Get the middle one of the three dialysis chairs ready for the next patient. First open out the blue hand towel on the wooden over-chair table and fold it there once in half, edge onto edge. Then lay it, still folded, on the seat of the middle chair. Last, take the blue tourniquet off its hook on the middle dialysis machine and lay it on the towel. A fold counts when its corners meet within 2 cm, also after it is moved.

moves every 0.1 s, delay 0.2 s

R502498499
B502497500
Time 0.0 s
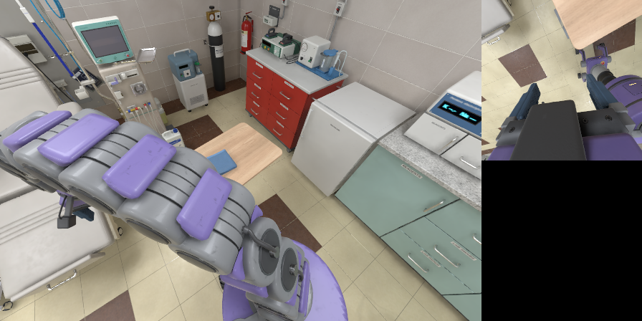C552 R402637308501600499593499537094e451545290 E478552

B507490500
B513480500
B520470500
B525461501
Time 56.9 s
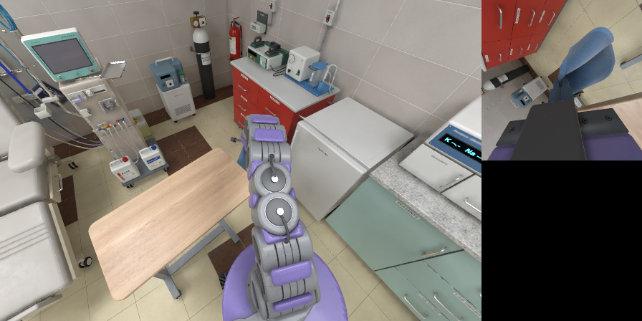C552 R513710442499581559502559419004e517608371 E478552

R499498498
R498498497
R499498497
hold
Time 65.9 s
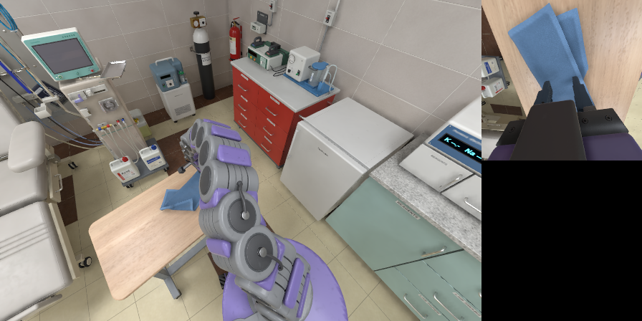C552 R456702386501599510573507432042e481594348 E478552

R537493535493488497500
R526495523495491498500
R510497509498496499500
hold
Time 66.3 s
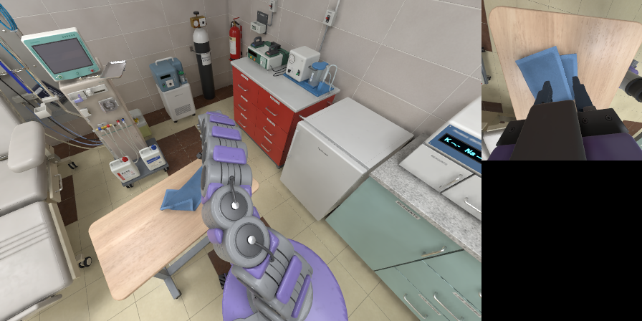C552 R474699402504600499584497447042e485597358 E478552

hold
R500516499500498500500
R500531498500497500500
R500524498
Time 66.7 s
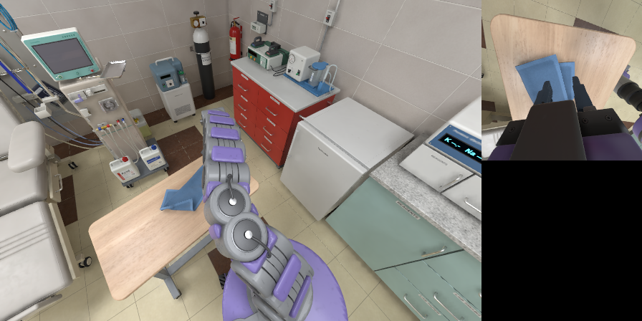C552 R476698404504600497586495450042e485598360 E478552

R500506498501499500500
hold
hold
hold
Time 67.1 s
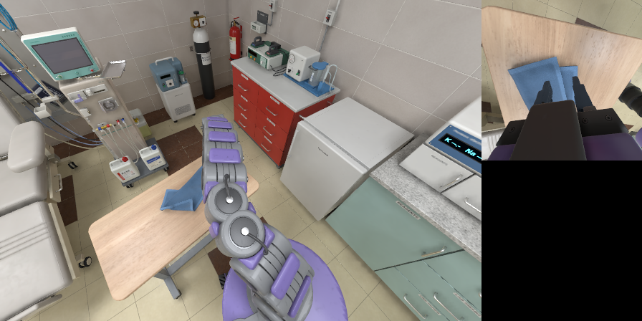C552 R476708404505600498588495452042e483605361 E478552

hold
hold
R502498498
hold
hold
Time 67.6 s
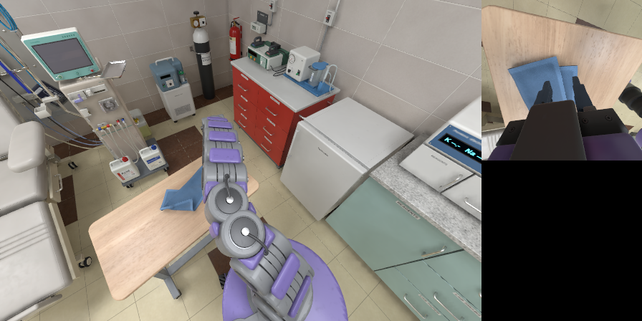C552 R476707404505600498588495452042e484605361 E478552

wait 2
R502499499
R505500499500500499500
R509501500500500497500
R513501500500500496500
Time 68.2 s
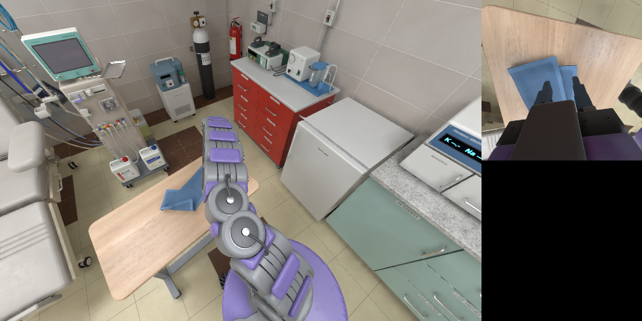C552 R476707403505600498588495452042e484604361 E478552

R517502499501500495500
R521503499501500494500e502503504
R523503500501499493500e503503503
R526502503502499492500e502504502
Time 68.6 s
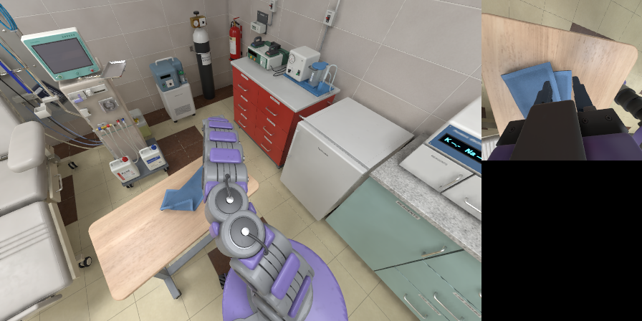C552 R481709403511599498587490452042e484605361 E478552

R528500505504499491500e501504503
R529499507504498491500e503503503
R529498509505497491500e503504501
R528496511506496490500e503502500
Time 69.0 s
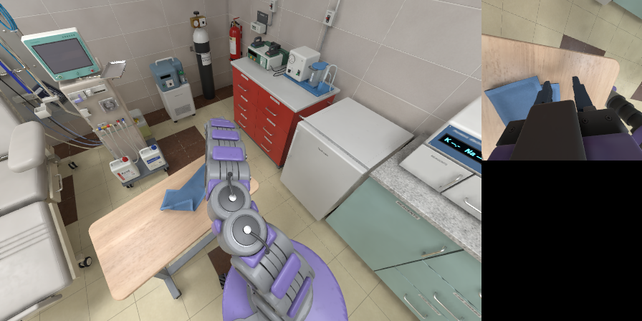C552 R491710404522597502586481453042e486606362 E478552

R526494514507495490500e503501501
R524493517508494491500e503501502
R521492519509492492500
R518491520509491493500
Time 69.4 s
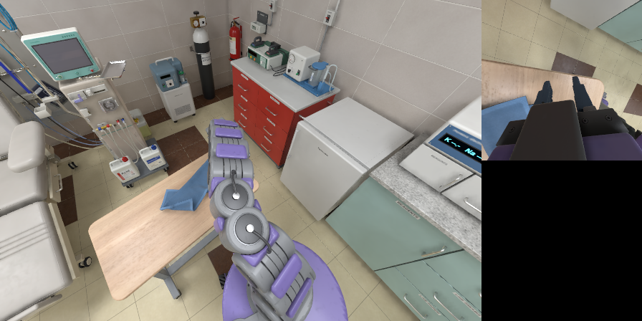C552 R503709410536593511586472456042e488606362 E478552

R514491520509490494500e506500501
R510492520509488495500e507500502
R505493520508487496500e507500501
R499494519508486497500e505502501
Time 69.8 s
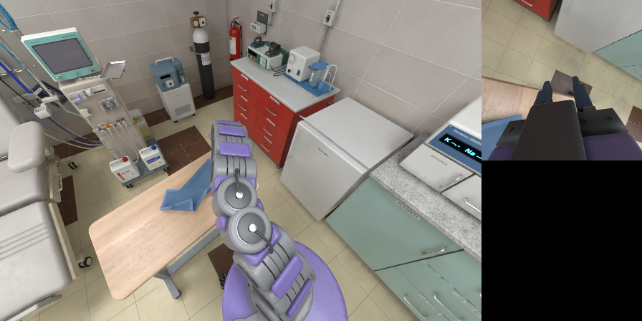C552 R511706419543586528588468464042e491606362 E478552

R494496516507484498500e507501500
R487497513506483500500
R483499509504482502500
R478502503502481503500
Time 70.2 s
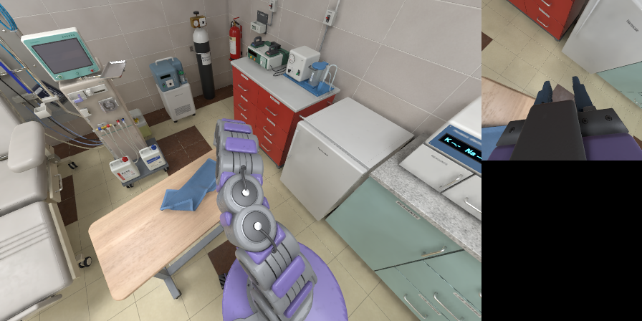C552 R510705427539580547592467480042e494605362 E478552

R473503499501481504500e508499499
R472504494500482506500e509498501
R471505490498483508500e510496502
R475503489497486511500e513497504
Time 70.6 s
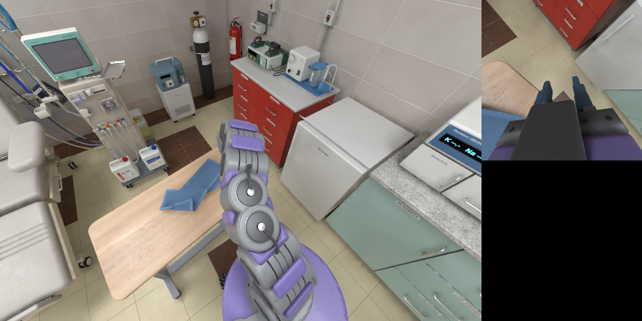C552 R500706429521579558595470505042e497605361 E478552

R480501491496492515500e518496504
R491499493495500516500e519497506
R500499497495505516500e519498507
R507497503495509516500
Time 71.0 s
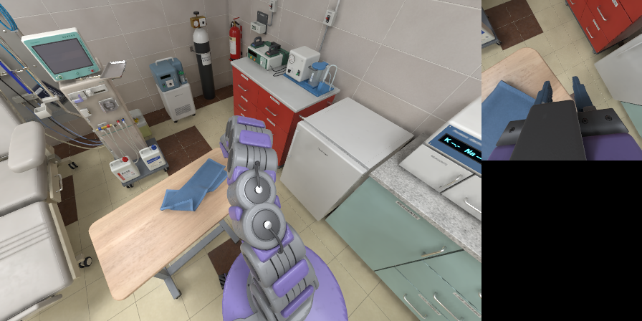C552 R489708425497582557596487524042e503603362 E478552

R508497503494511515500
R501497501493511514500
R491498498491509513500
R481498494489507511500
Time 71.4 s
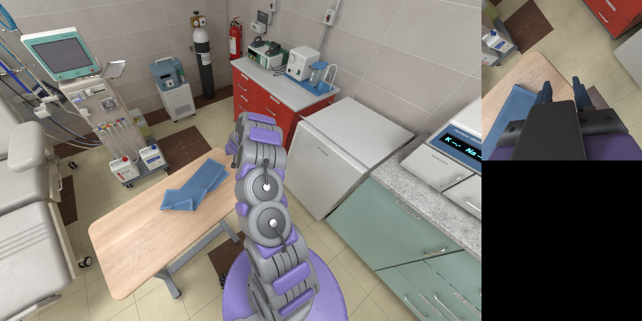C552 R490707425485585551599510512042e511601364 E478552

R475498490488505509500
R471499485487504507500
R472499482486503505500
R476499480486504503500
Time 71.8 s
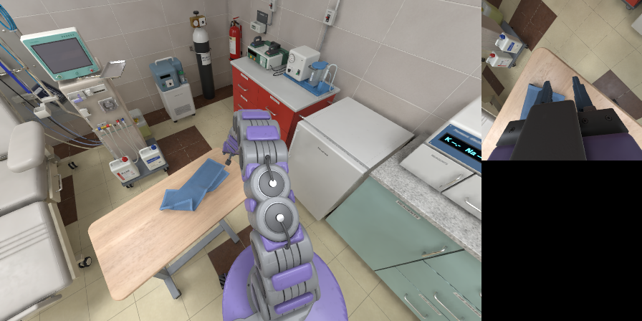C552 R482707423476589540596527498042e506599367 E478552

R482498481486505500500
R487497483487505498500e488498506
R492498483488505496500
R494499482489507494500e488505500
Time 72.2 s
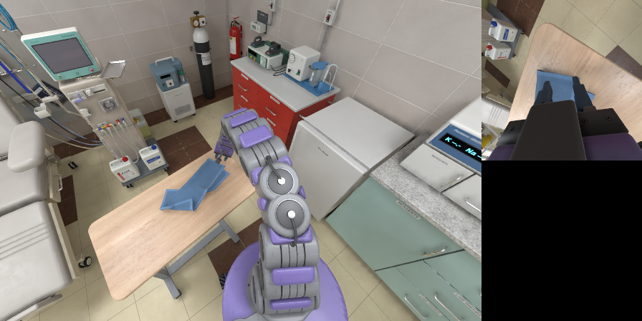C552 R472707415475594522595529485042e498599366 E478552

R499498486491507493500e486501501
R502498486492507493500e487500504
R502498487493507492500e488502502
R504496491494507492500e488502501
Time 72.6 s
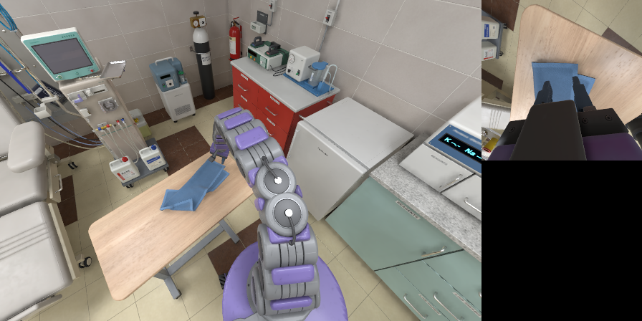C552 R470707409484598509595518473042e493599366 E478552

R505495492495506493500e488504497
R504496494497506494500e489506495
R507498492497506493500
R509499491497506493500
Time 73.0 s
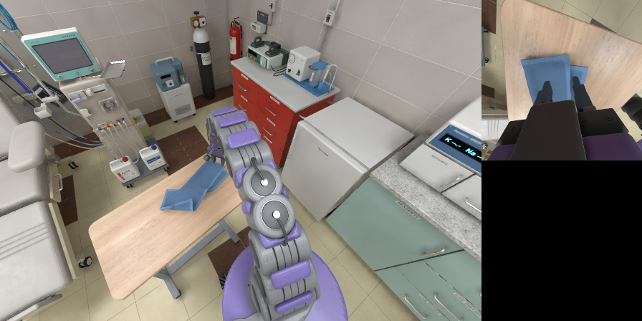C552 R471706406494600502593506463042e489598366 E478552

R505497494498504495500
R503496498499502497500
R502498499500501498500
hold
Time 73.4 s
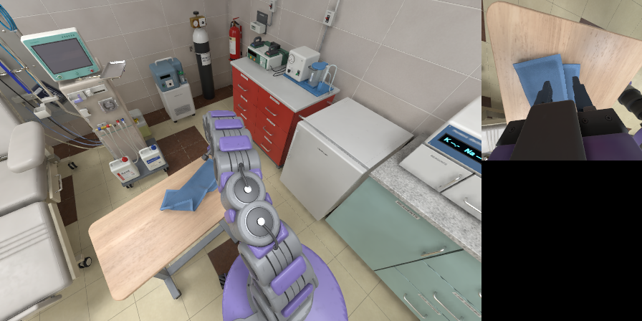C552 R474705403503600498590496456042e486599365 E478552

R501498500
hold
hold
R500517498
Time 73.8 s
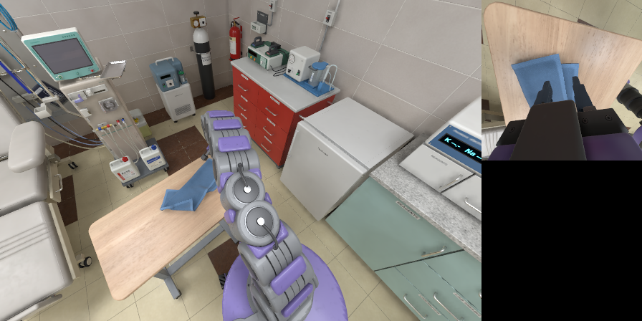C552 R474705403505600497589495455042e485599365 E478552

R499535497
R499536498
R499526497
R500519497
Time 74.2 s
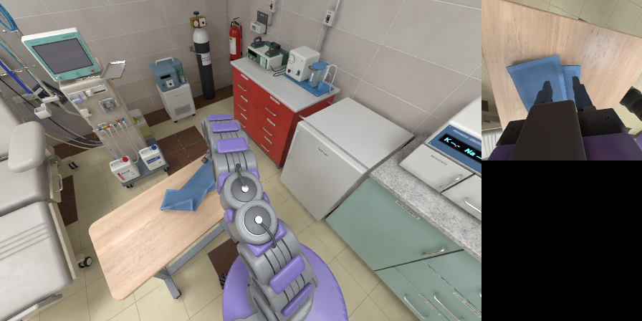C552 R474713403505600497589495455042e484605366 E478552

R500515499500500500492
R499509500
R498503500500500500486
R498502500500500500500
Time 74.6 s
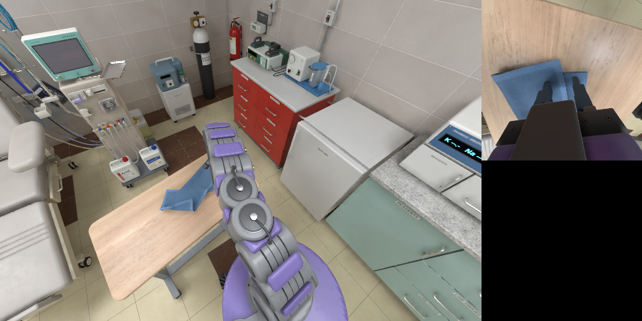C552 R473723402505600497589494455040e482614367 E478552

R497502500500500500493
R497502500
R498502501500500500492
R498502501
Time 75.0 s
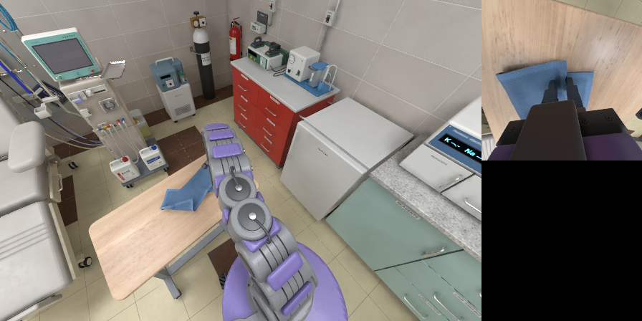C552 R471723403504600498589495455018e481615367 E478552

R498502501499500499495
R498502500499500499495
R498502500
R499503500500500500500
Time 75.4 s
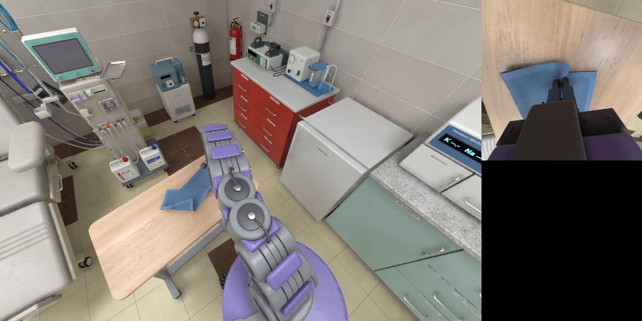C552 R470723404505600498589495455006e480616367 E478552

hold
R501502499500500500490
hold
hold
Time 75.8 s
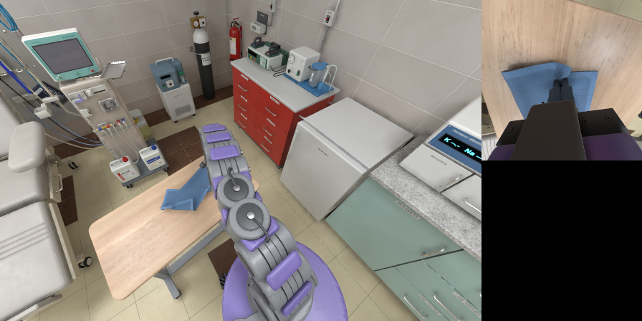C552 R469723405505600498589495455005e479616367 E478552

R502503498
hold
hold
hold
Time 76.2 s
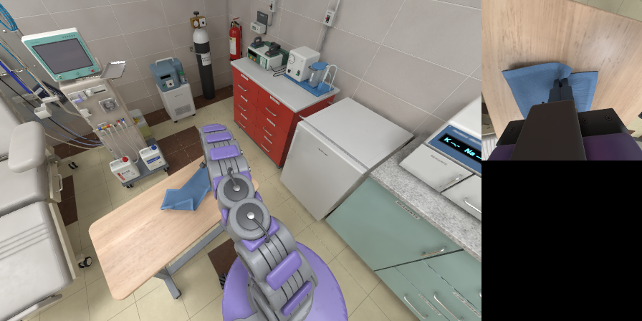C552 R469723405505600498589495455004e479616367 E478552

R497481496500501500500
R492460492500502500500
R487450489500503500500
R483452486499504500500
R477458482499505500500
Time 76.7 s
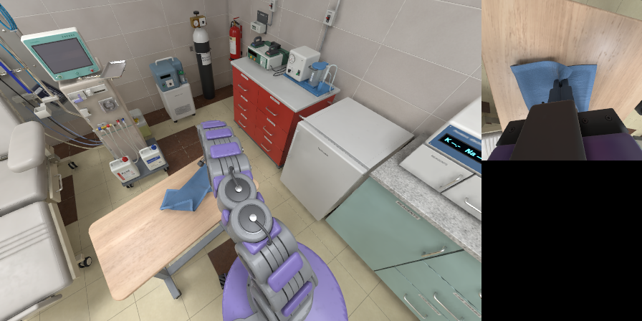C552 R467715403505600498588495454004e479608365 E478552

R473464481499505500500
R483478486
hold
hold
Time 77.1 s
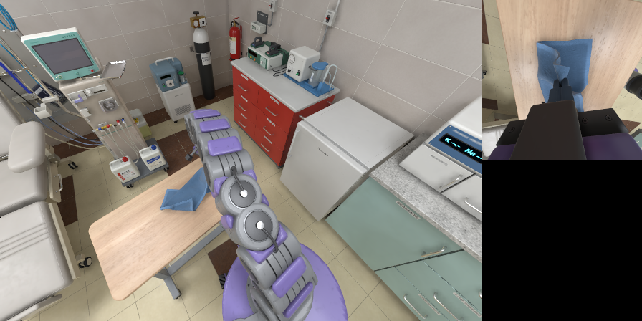C552 R457698396505600498585495448004e474593359 E478552

hold
hold
R501498500501501500500
hold
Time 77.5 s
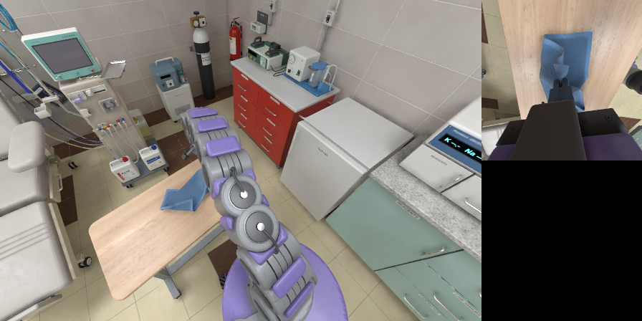C552 R456696395505600497585494448004e474592358 E478552

R501498499
hold
hold
R513507498500502501500
R526516497500503501500
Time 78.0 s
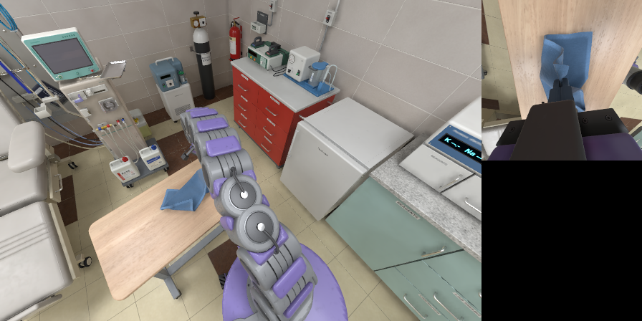C552 R456696395505600497585494447004e474592358 E478552

R531520496500503500500
R529520497500504500500
R526522496500504500500
R524524495500503500500
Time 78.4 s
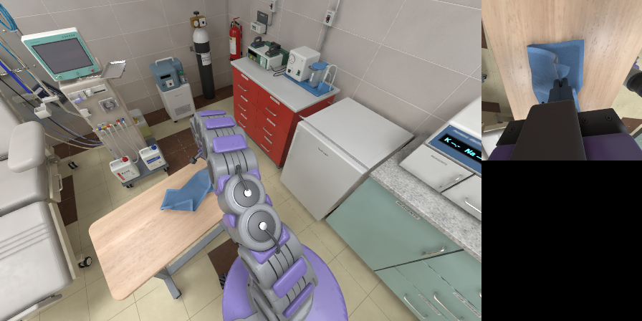C552 R466703394504600497583495444004e479594360 E478552

R522526495500503500500
R520525495500504500500
R512515497
R505504498
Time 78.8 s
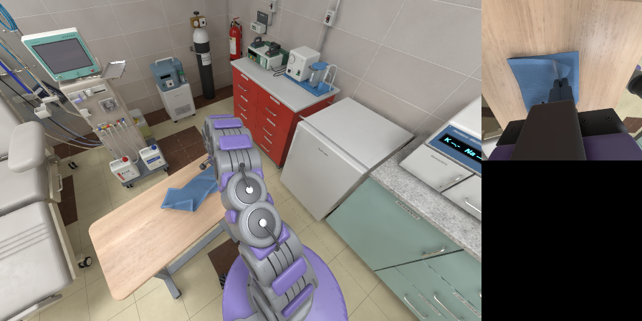C552 R475715392504600496580494440004e486601362 E478552

hold
hold
hold
R504503497500501500500
R508508495500502500500
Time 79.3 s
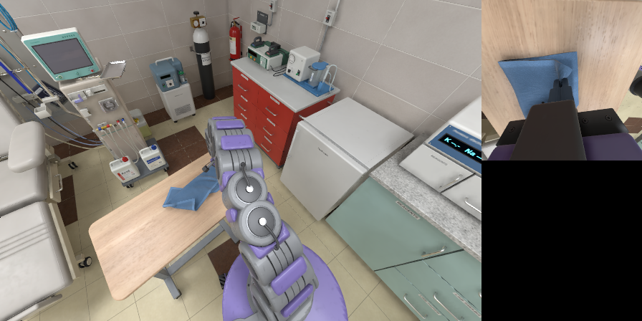C552 R477717392504600497579495439004e487603363 E478552

R511509494500503500500
R510508494
R506504496
R502501498500501500500
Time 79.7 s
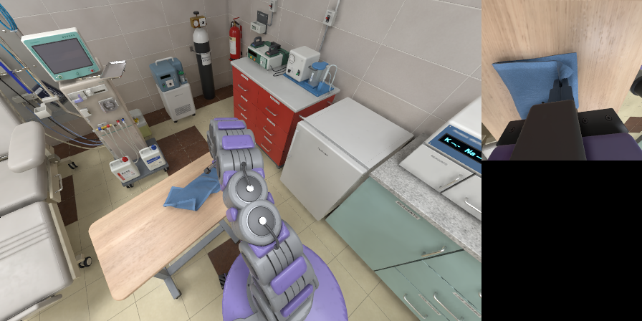C552 R480721390504600496577494437004e489605364 E478552

hold
hold
R501498500500501500522
hold
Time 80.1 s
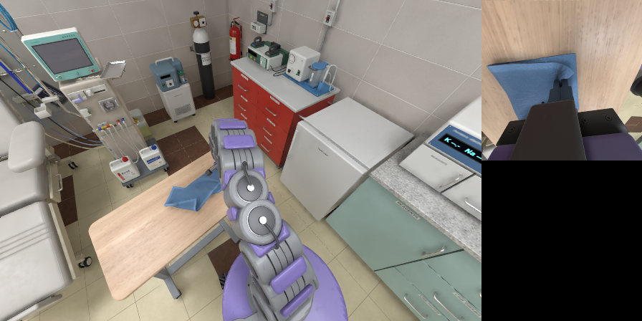C552 R481722389504600496577494436004e490606364 E478552

hold
hold
hold
hold
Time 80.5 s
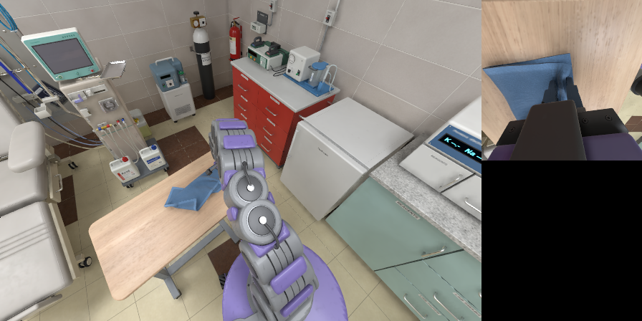C552 R481722389504600496576494435025e490606364 E478552

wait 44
R501496499501500501516
R501481500501499501500
R501467501500498500500
R501470503500492501500
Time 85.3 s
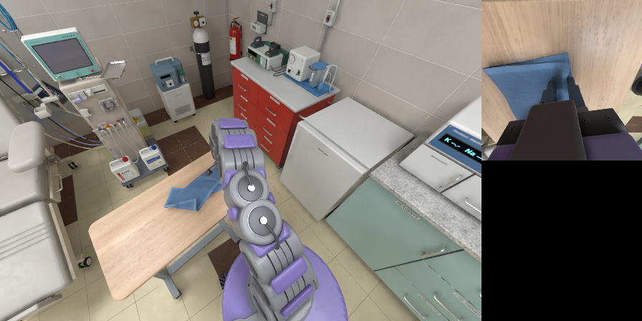C552 R481721389504600497576495436030e490605363 E478552

R500481506500485502500
R500491506499482502500
R499496506499482502500
R499497505500482502500
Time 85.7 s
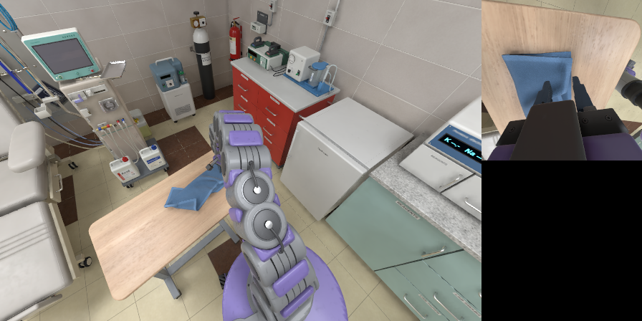C552 R481710391502600497586497448042e493597362 E478552

R500497505500482502500
R500497506500482502500
R500497506500482502500
R500496507501482502500
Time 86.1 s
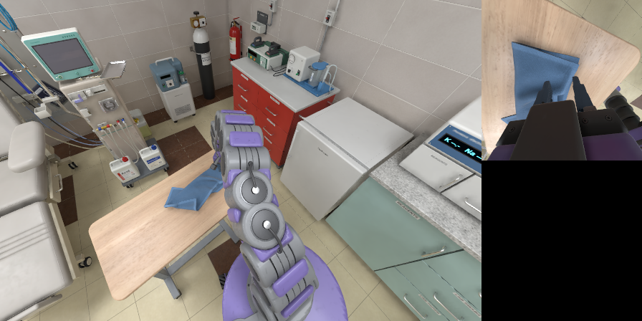C552 R481710394500600497596499474042e494597363 E478552

R500495507501482502500
R499496507500482502500
R499497506500482502500
R500497505500482502500
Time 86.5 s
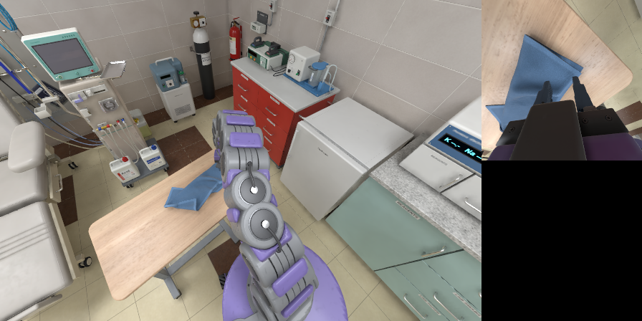C552 R480709397497600497600503501042e495597364 E478552

R500496505500482503500
R500497506500482502500
R500497507500482502500
R500497506500482502500
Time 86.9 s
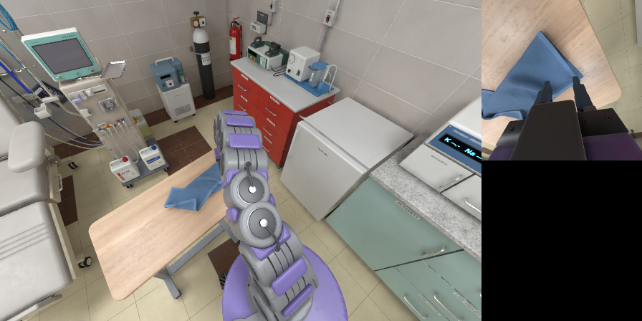C552 R480708400495600495596507529042e495598365 E478552

R501497504500482502500
R501497504500482502500
R500497506500482502500
R499496507500482502500
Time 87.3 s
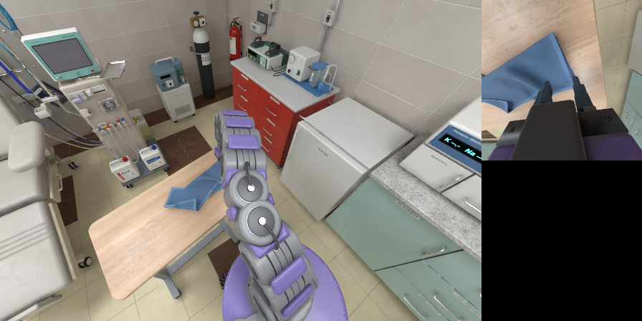C552 R480707403493600493584509554042e495600367 E478552

R499496506500484502500
R501497502500490502500
hold
hold
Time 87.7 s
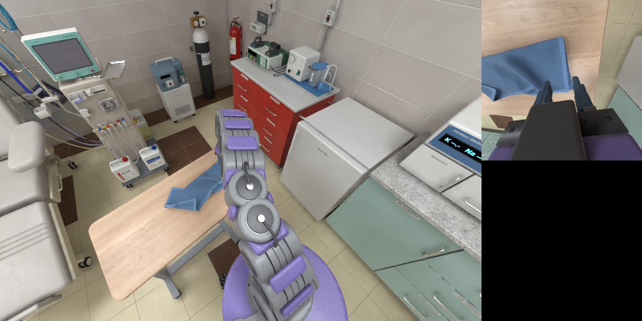C552 R479706405492599491568512573042e495601369 E478552

hold
R501518502500502500500
R502535504500504500500
R502536504500504500500
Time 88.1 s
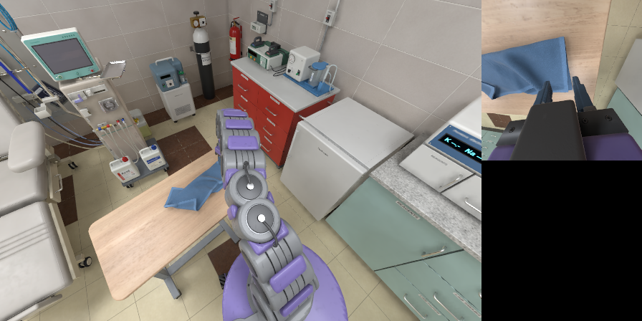C552 R479707406491599491567512573042e495601369 E478552

R501525502
R501520499
R500517498500500500492
R499508497
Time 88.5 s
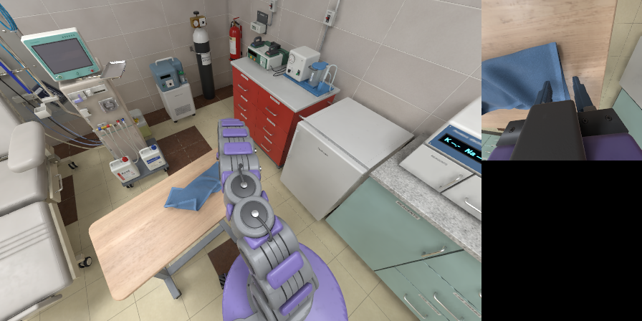C552 R480721407491599491570513570042e494614371 E478552

R498502496501501500485
R497501496
R498501495500500500492
R497501496
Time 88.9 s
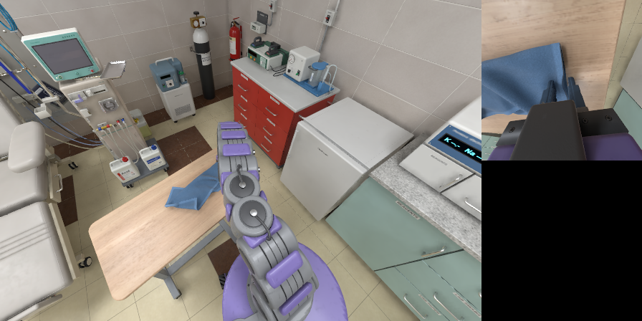C552 R479724406491599492570512570027e493617372 E478552

R497501496500500500492
R498500496
R498501496500500499494
R498501497501500499494
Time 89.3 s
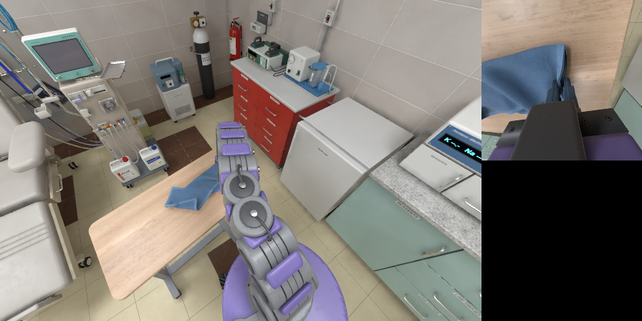C552 R477724405491599491570513570011e492617371 E478552

R498500498501500500500
hold
hold
hold
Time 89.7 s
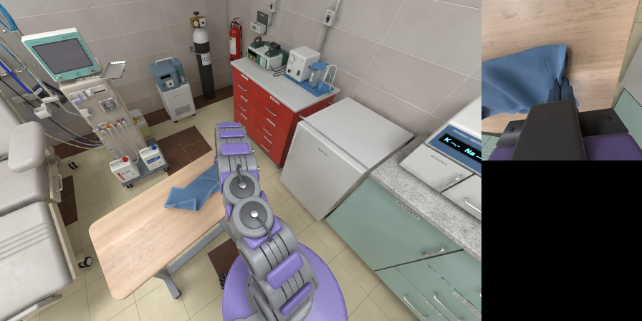C552 R476724404491599491570512570007e491616370 E478552

hold
R494480493501500499500
R487460486501501498500
R483450482502501498500
R483449483
R483449483501500498500
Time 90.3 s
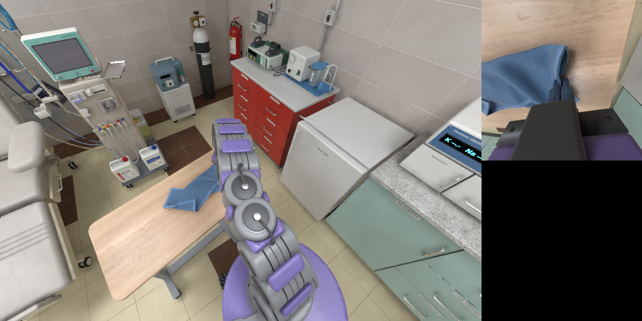C552 R473716401492599492571511570006e490607367 E478552

R484450484501501498500
R483450482501501498500
R482451480
R480453479501501499500
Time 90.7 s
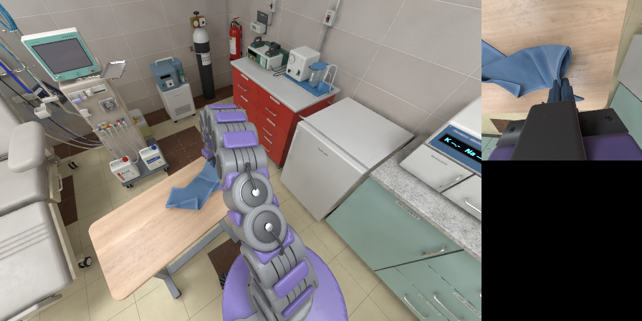C552 R466694394495600496572507570006e487587360 E478552

R477455478
R476456476500501499500
R475457475500501499500
R475458474500501499500
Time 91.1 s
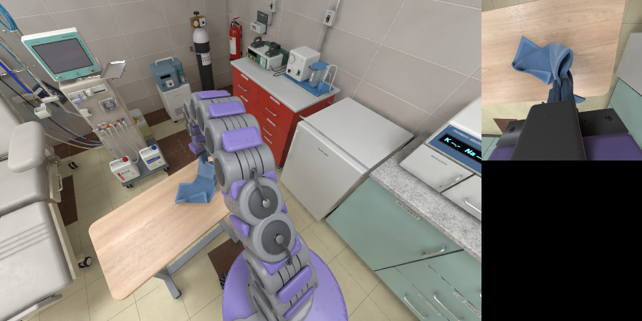C552 R457675385496600497572504569006e482570349 E478552

R475458473
R475457474500501500500
R476457474500501499500
R476458474500501499500
